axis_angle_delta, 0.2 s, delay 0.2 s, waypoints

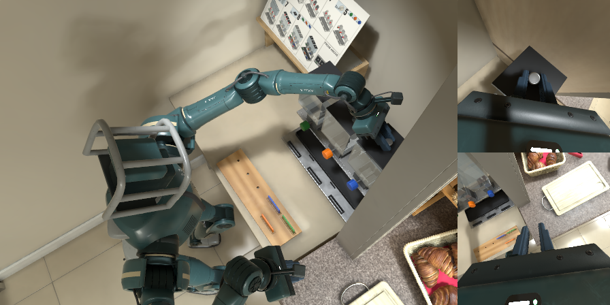R 420 -216 443, 56 14 -82, 25 -97 1, 20. L 693 118 439, 56 -41 -72, -51 -86 9, 22. Base. Camera 358 -338 1392, -9 42 -90, 99 0 -11

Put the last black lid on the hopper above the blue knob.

right position: 0.0 0.0 0.0; rotation: -0.24 0.35 0.90 0.4
left position: 0.1 0.7 -0.9; rotation: 1.00 -0.03 0.05 1.0; gripper: 0.0
base: 0.0 0.0 0.0
